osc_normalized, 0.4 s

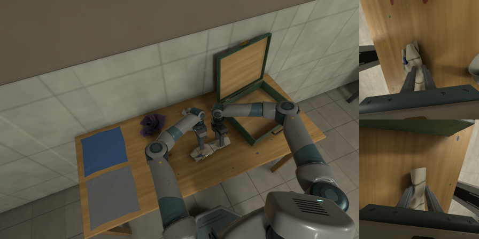R 565 -167 37, -34 0 -94, -94 0 34, 40. L 584 -43 43, -34 0 -94, 94 -1 -34, 22. Base. Camera 139 231 1168, 52 -16 -84, -36 -93 -4

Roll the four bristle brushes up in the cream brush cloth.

[0.037, -0.001, 0.152, -0.008, -0.094, 0.001, 0.31, 0.015, 0.003, 0.133, 0.008, -0.093, -0.003, 0.60, 0.000, 0.000, 0.000]
